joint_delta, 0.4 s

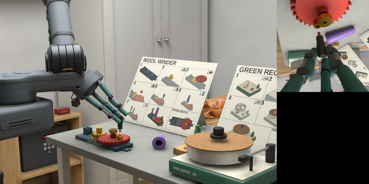R joints 27 -89 38 135 -70 62 126, 438 -31 114, 38 -66 -65, 59 72 -38, 24. Torso joints 750. Base. Camera -551 -1209 482, 66 73 -18, 74 -68 -2

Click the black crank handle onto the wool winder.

R515495498502498476511494 B500500500
